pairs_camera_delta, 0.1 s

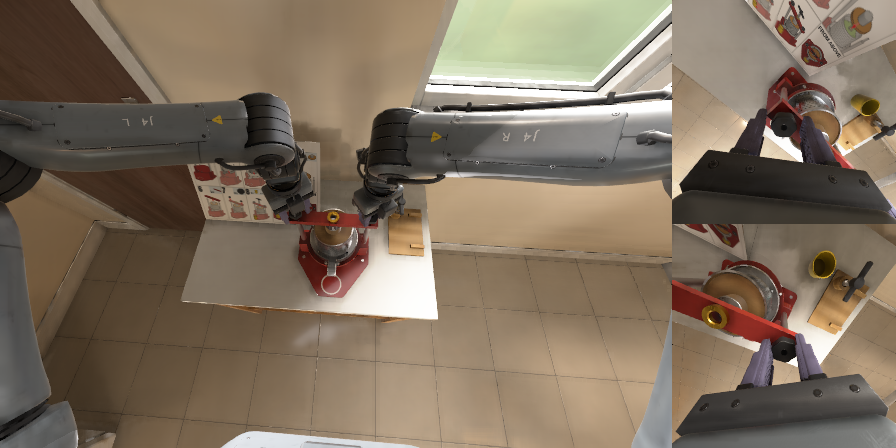R 87 -19 594, 0 41 91, 86 -47 21, 33. L -102 -29 599, 0 41 91, 86 -47 21, 47. Base. Head 4 66. Camera 801, 0 -41 -91

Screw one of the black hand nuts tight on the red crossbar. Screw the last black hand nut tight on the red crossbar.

R: position x=+0 y=+0 z=+0 rotation rx=-0.1 ry=-0.1 rz=+0.0 grip=-33 | L: position x=+0 y=+0 z=+0 grip=-37 | base forward=+0 left=+0 turn_left=+0.0
